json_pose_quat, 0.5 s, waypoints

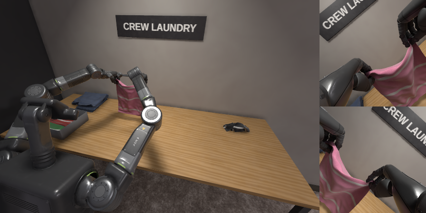R 753 -76 340, 40 8 -91, 90 17 41, 0, tips 19 50 120, 31 56 126, 4 50 123, -12 48 122, -28 50 110. L 754 103 332, 40 -8 -91, -89 18 -41, 0, tips 12 -50 120, 21 -52 125, 3 -56 126, -13 -48 122, -27 -51 109. Base. Camera -155 -466 733, 84 22 -50, 27 -96 2
{"right": {"position": [0.753, -0.076, 0.340], "rotation": [0.132, 0.623, 0.754, 0.160], "gripper": 0.000, "thumb": [0.019, 0.050, 0.120], "index": [0.031, 0.056, 0.126], "middle": [0.004, 0.050, 0.123], "ring": [-0.012, 0.048, 0.122], "little": [-0.028, 0.050, 0.110]}, "left": {"position": [0.754, 0.103, 0.332], "rotation": [0.134, -0.621, 0.756, -0.161], "gripper": 0.000, "thumb": [0.012, -0.050, 0.120], "index": [0.021, -0.052, 0.125], "middle": [0.003, -0.056, 0.126], "ring": [-0.013, -0.048, 0.122], "little": [-0.027, -0.051, 0.109]}, "base": [0.000, 0.000, 0.000]}

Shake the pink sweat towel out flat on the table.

{"right": {"thumb": [0.020, 0.071, 0.108], "index": [0.019, 0.036, 0.117], "middle": [0.005, 0.045, 0.120], "little": [-0.027, 0.051, 0.110]}, "left": {"thumb": [0.020, -0.071, 0.108], "index": [0.019, -0.035, 0.116], "middle": [0.005, -0.046, 0.120], "little": [-0.027, -0.050, 0.110]}}
